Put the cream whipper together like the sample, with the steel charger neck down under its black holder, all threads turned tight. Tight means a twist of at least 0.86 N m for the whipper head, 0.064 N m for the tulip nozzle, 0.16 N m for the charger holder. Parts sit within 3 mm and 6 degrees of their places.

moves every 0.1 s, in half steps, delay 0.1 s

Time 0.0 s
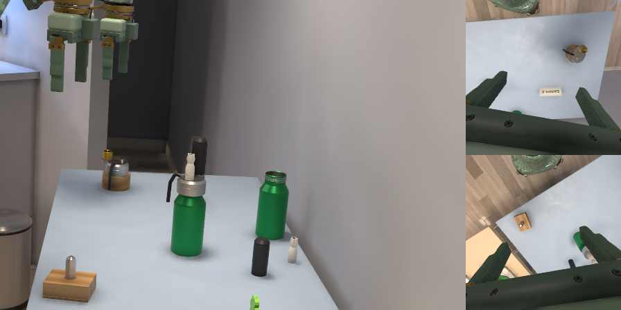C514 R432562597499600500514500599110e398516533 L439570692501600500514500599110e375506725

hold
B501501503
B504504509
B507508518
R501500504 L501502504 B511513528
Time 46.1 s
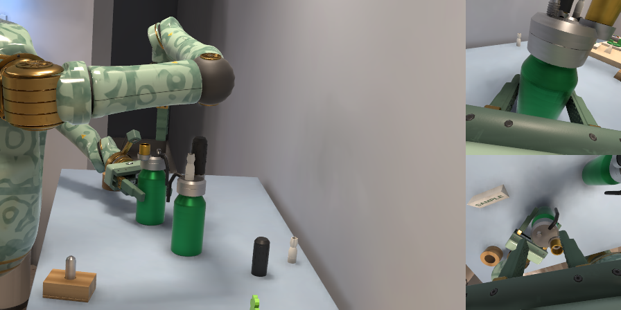C514 R471599667500600500508500400041e495554600 L470632664567519428427500432066e375589732

R596526492499412503500 L497500497500520500500e535470499
R597534487498406501500 L497500497500526500500
R594536480498404501500 L495500497502532499500
R592538472498404501500 L495500497502534499500
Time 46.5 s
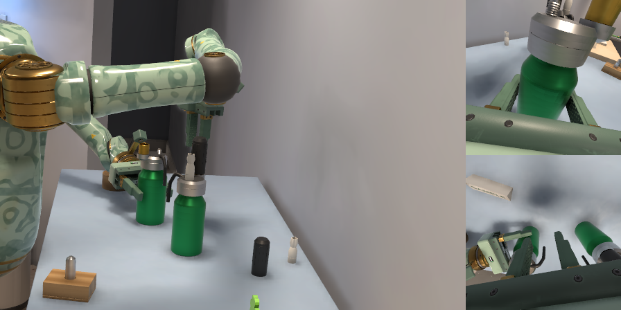C514 R491605665498600498569500427036e497552594 L469632664554518418416500445066e381584732

R589540464498404501500 L495500497502534499500
R589540458497404499500 L495500497502534499500
R585538451497404499500 L497500499502530499500
R579538445496404499500 L497500499502524499500
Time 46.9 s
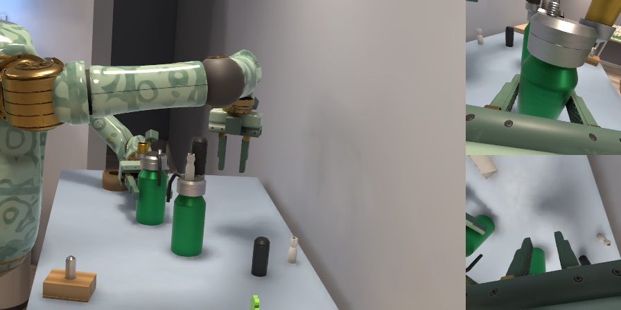C514 R512614657500600495600500492036e499552589 L468631664531519407405500469066e392580728

R574536438495404497500 L499500498502514499500
R570534431497404497500 L499500498500506500500
R565532424497404497500
R560530421497406497500
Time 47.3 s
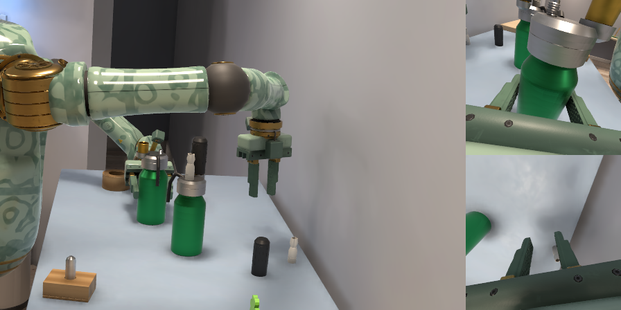C514 R528622642505600494579500561036e502554580 L468631664522519404403500478066e397580724

R557528424497406497500
R555526431497404497500
R546520447499416496500
R534514468499438498500
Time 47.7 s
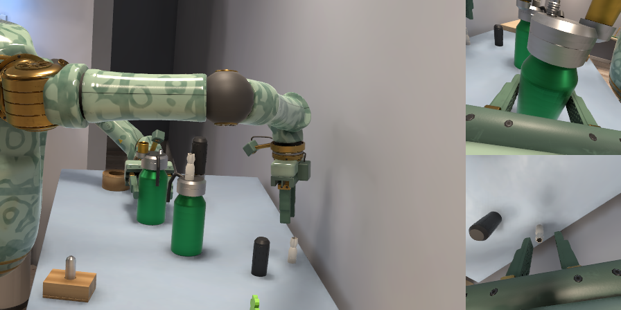C514 R541629626510600498519500598036e503555566 L468631664522519404403500478066e397580724

R518506484499462498500
R506502494499484498500
hold
hold
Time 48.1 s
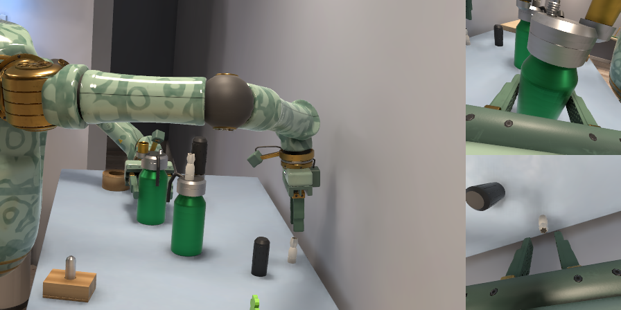C514 R545630623511599501494500600036e503556562 L468631664522519404403500478066e397580724

hold
R501522502
R501548502499500503500
R499560503
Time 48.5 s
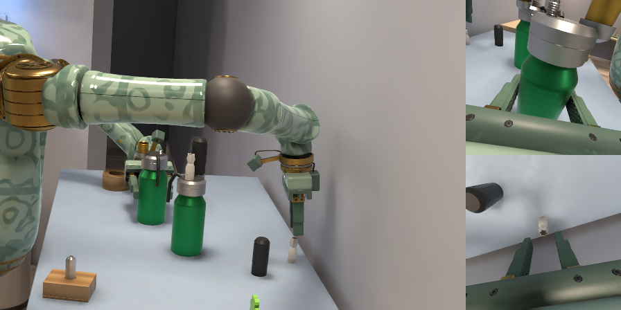C514 R545634624510599500495500600036e503558563 L468631664522519404403500477066e397580724

R498558501
R500546500
R499530498
R497514499
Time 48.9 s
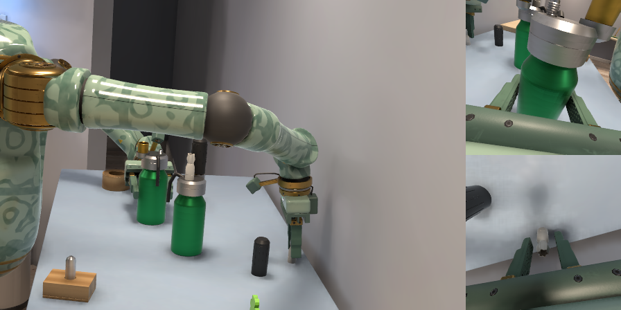C514 R545645624510600500494500600036e503564566 L468631664522519404403500478066e397580724

hold
hold
R500498500500500500476
hold
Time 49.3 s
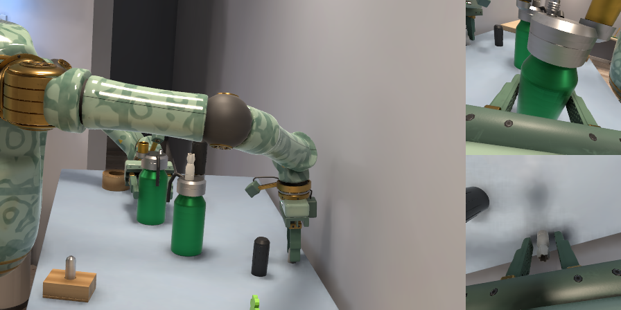C514 R544646624510600500494500600036e503565566 L468631664522519404403500478066e397580724

hold
hold
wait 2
R497468499
R494432502502496499500
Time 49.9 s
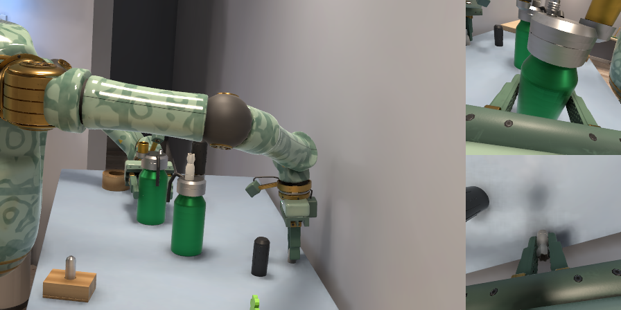C514 R545646624510600500494500600017e503565566 L468631664522519404403500478066e397580724

R485408507500484500500
R477396512500474500500
R464394520500468500500
R454398526498464501500
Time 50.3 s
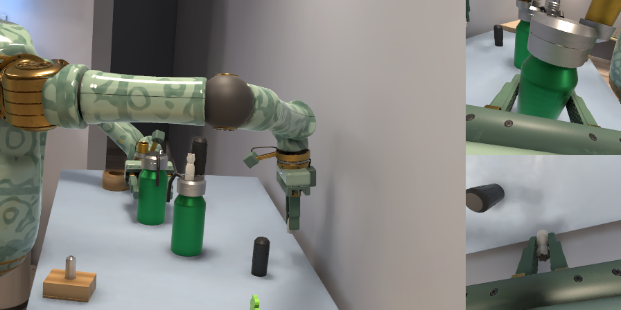C514 R542628626510599502483500599017e503555562 L468631664522519404403500478066e397580724

R440408535498462501500
R429418540500462500500
R418432546500462500500
R411444550498462501500
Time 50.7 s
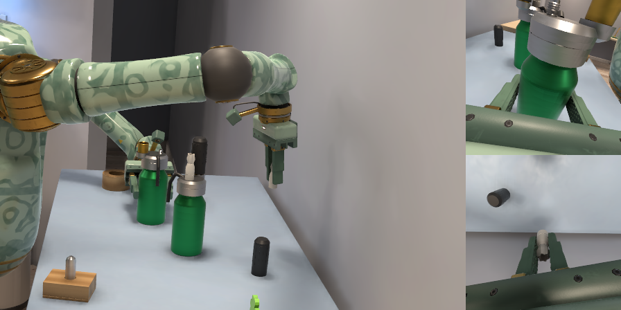C514 R529607633510599505457500590017e501544562 L468631664522519404403500478066e397580724

R406458554498462501500
R403468557501462502500
R403476557501462502500 L499502498502500499500
R400482556500462500500
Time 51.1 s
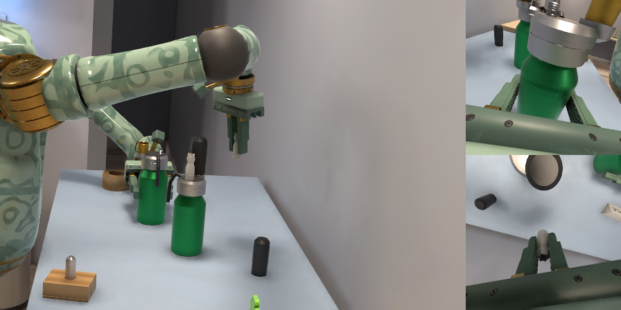C514 R512598643509599506435501576017e499537568 L468631664522519404403500478066e397580724

R399484556500462500500
R401486558501462502500
R401488558501462502500
R402490555502464499500
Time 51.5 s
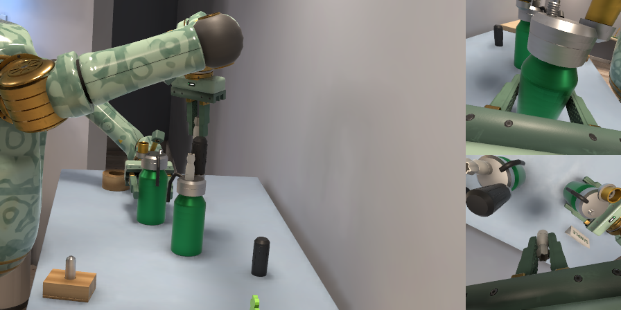C514 R487594657506599508414501551017e496533581 L468631664522519404403500478066e397580724

R420502545503472501500
R442518534501482502500
R470534518501492502500
R491540505
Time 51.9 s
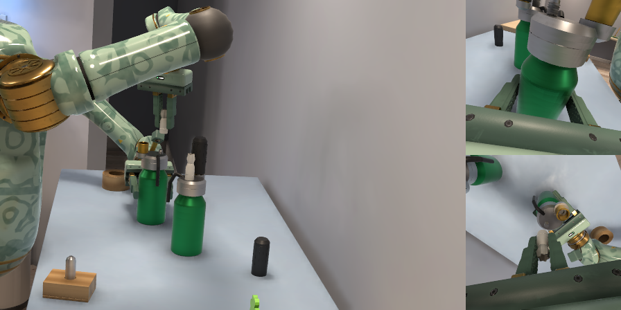C514 R470594667504599510405501532017e492533594 L468631664522519404403500478066e397580724

R499526498
R501508497
hold
hold
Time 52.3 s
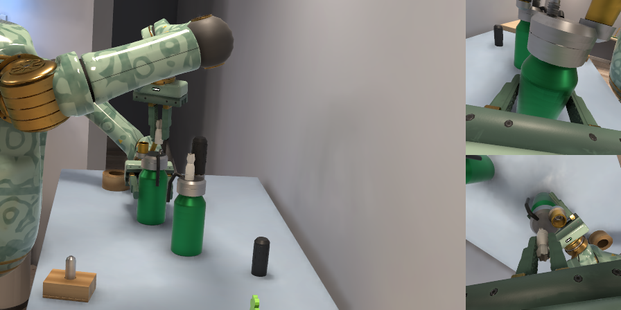C514 R468600668503599510405500530017e493536596 L468631664522519404403500478066e397580724

R505508503497490499500
R509516503497484499500
R507518502498488501500
R503516501500496500500
